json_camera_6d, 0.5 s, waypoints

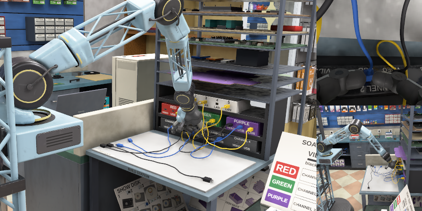R 168 126 1796, 21 66 73, -83 -27 48, 8, tips 0 -17 158, 30 95 176, 0 15 161, -30 96 176. Base. Camera 579, 3 -97 -23
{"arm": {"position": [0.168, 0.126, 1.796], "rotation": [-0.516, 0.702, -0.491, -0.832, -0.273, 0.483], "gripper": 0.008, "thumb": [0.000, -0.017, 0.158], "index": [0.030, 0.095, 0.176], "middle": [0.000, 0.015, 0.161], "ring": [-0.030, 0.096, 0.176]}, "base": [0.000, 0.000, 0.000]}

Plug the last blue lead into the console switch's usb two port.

{"arm": {"position": [0.174, 0.125, 1.803], "rotation": [-0.515, 0.703, -0.490, -0.832, -0.273, 0.483], "gripper": 0.000, "thumb": [0.000, 0.001, 0.147], "index": [0.030, 0.096, 0.176], "middle": [0.000, -0.013, 0.142], "ring": [-0.030, 0.095, 0.176]}, "base": [0.000, 0.000, 0.000]}
